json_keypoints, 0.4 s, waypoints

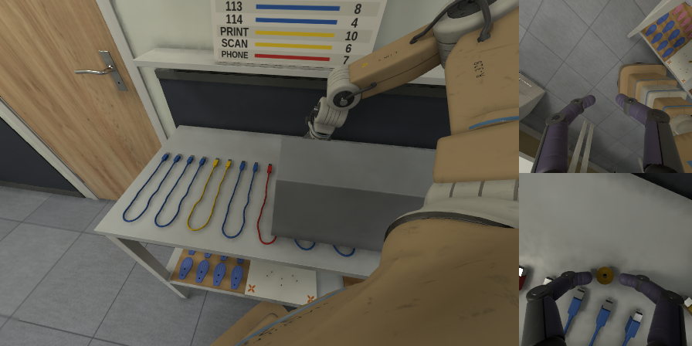R 414 -494 9, 28 -14 -95, -44 -90 0, 35, tips 0 -26 130, 0 25 130. L 319 409 223, 0 0 -100, 0 -100 0, 30, tips 0 24 146, 0 -23 147. Base. Head -37 46. Camera 94 -49 480, 56 -41 -72, -60 -80 0
{"right": {"points": [380.3, -478.0, 123.0, 425.6, -469.7, 8.9, 401.6, -518.8, 8.9], "thumb": [0.0, -25.9, 130.0], "index": [0.0, 25.3, 130.2]}, "left": {"points": [318.9, 409.0, 343.2, 318.6, 384.3, 223.1, 318.6, 434.1, 223.2], "thumb": [0.0, 23.5, 145.9], "index": [0.0, -22.9, 146.7]}, "base": [0.0, 0.0, 0.000], "head": [-0.638, 0.801]}

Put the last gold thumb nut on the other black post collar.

{"right": {"points": [381.0, -477.4, 108.7, 426.1, -469.2, -5.4, 402.3, -517.9, -5.5], "thumb": [0.0, -26.0, 130.0], "index": [0.0, 25.4, 130.2]}, "left": {"points": [318.3, 409.2, 343.2, 318.2, 384.1, 223.2, 318.2, 434.4, 223.2], "index": [0.0, -23.2, 146.8]}, "head": [-0.636, 0.800]}
